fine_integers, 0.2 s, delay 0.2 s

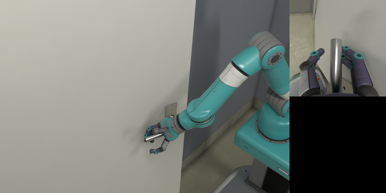R 471 -244 986, 38 -58 -72, -30 -81 50, 20, tips 0 -38 124, 10 1 120, -10 -7 114. Camera 1208 439 2224, -50 -48 -72, -69 73 0
47060,-24447,98595,24551,-2372,6251,2036,0,-3759,12404,967,125,11969,-967,-691,11412

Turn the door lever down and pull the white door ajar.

46219,-22653,100780,24527,-2478,6214,5301,0,-4252,12245,967,2360,12319,-967,2311,12270
